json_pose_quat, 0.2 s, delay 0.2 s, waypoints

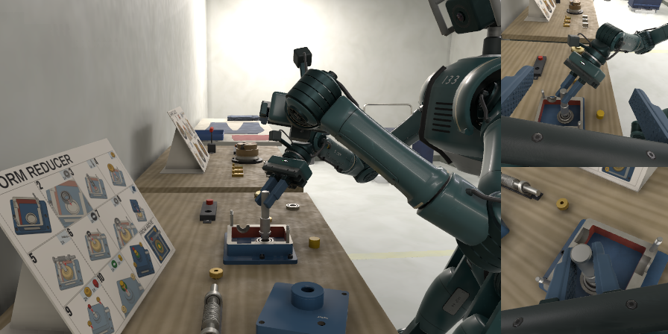R 514 132 120, 44 63 -64, 82 -57 0, 19. L 428 272 315, 22 -94 -27, -97 -18 -16, 110. Base. Camera 334 1078 392, 22 -96 -20, -98 -22 1
{"right": {"position": [0.514, 0.132, 0.120], "rotation": [0.198, -0.803, -0.417, -0.378], "gripper": 0.019}, "left": {"position": [0.428, 0.272, 0.315], "rotation": [0.335, 0.582, -0.545, 0.502], "gripper": 0.110}, "base": [0.000, 0.000, 0.000]}

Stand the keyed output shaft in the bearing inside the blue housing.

{"right": {"position": [0.514, 0.131, 0.106], "rotation": [0.196, -0.804, -0.413, -0.379], "gripper": 0.000}, "left": {"position": [0.428, 0.273, 0.315]}}
